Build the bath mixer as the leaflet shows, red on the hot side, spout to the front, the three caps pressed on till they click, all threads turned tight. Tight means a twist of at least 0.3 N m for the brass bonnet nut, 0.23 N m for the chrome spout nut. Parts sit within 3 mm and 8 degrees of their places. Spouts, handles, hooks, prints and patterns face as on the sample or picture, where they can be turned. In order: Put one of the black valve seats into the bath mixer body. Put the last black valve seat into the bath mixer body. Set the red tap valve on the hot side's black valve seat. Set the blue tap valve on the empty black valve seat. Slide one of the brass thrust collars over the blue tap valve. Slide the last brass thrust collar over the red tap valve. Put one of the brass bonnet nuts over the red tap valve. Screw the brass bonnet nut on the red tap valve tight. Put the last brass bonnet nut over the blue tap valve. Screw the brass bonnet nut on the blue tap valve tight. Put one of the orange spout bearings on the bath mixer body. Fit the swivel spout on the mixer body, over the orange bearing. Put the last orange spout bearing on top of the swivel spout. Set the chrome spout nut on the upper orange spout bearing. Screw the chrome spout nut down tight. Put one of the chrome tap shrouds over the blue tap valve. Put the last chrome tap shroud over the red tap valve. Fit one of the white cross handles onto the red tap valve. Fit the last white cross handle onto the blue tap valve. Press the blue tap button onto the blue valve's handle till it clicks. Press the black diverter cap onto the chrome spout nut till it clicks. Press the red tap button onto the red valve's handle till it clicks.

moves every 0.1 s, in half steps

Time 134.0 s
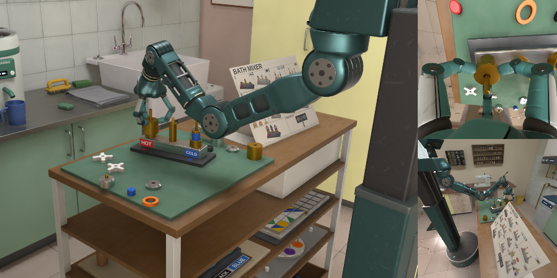C520 R456612596500600501545501411041t500470637i525515636m477513635e509591547

R500500500500574500500
R500500500500576500500
R502500501500576500500
R502498501498574499500
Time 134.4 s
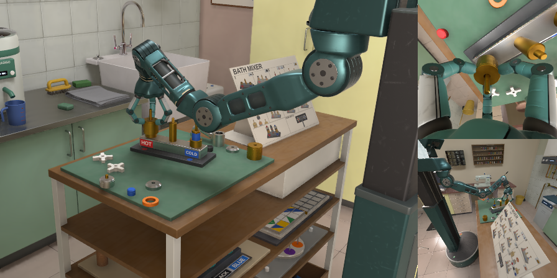C520 R456612596500600501492501400041t500470637i525515636m477513635e504586545

R502498501498574499500
R503500499500576500500
R503500499499576502500
R503498499499568502500
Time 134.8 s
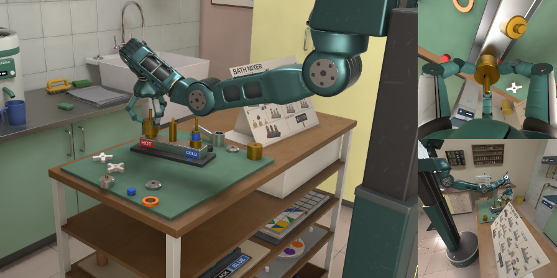C520 R456612597500600501442501419041t500470637i525515636m477513635e499575546

R503498499500542500500
hold
hold
Ri482490489m517490489
R503498499497502501500t500507497i490495496m509495496
